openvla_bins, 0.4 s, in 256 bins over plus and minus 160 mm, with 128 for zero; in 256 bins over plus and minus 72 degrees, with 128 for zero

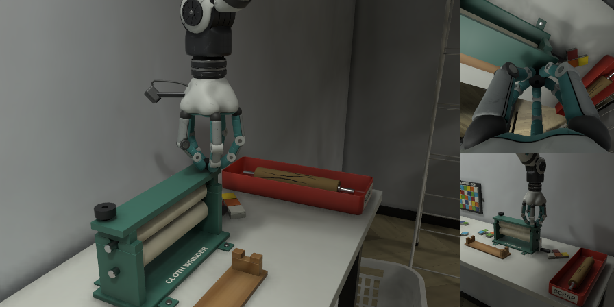R -35 12 778, 0 95 31, 84 -17 51, 23, tips 0 -19 146, 18 -6 145, 11 15 145, -13 16 146, -19 -6 146. Camera 409, 0 -95 -32

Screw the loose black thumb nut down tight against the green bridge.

128 128 128 128 202 152 13 128 128 128 128 128 128 128 128 128 128 128 128 128 128 128
